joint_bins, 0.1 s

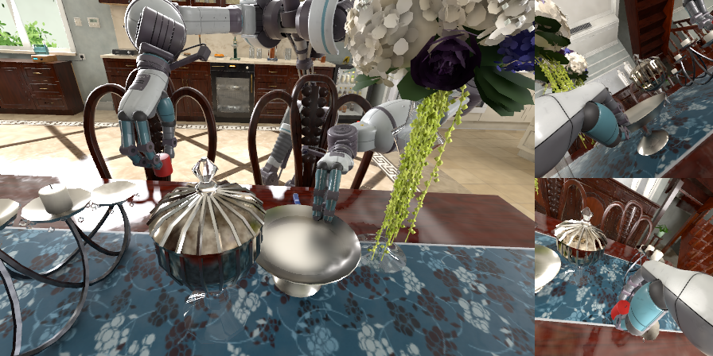R joints 112 4 -94 68 -115 55 -129, 850 265 208, -5 10 -99, 91 40 -1, 29, tips 21 29 153, 30 79 155, 6 79 154. L joints 6 67 -9 118 -31 -55 100, 645 548 104, 63 30 -72, -65 -32 -69, 0, tips 21 -47 154, 30 -62 155, 6 -68 155. Torso joints 463. Camera 1070 756 441, -66 -57 -49, -67 74 4

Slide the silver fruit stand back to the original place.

128 130 128 123 126 128 133 31 128 128 128 128 128 128 128 128 128 128 128 129 127 128 129 128 0 128 128 128 128 128 128 128 128 128 128
